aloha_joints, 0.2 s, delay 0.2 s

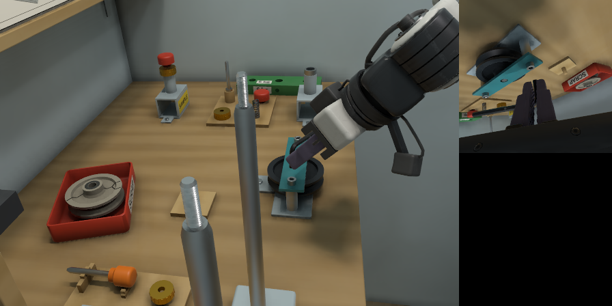R joints 39 88 -93 133 45 -91 100, 695 173 101, 66 3 -75, 5 99 9, 6. Torso joints 612. Base. Camera 458 613 421, 54 -66 -52, -80 -59 -8
[0.673, 1.533, -1.627, 2.327, 0.785, -1.581, 1.747, 0.05, 0.612, 0.000, 0.000, 0.000]

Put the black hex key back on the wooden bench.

[0.757, 1.445, -1.465, 2.289, 0.962, -1.501, 1.790, 0.00, 0.613, 0.000, 0.000, 0.000]
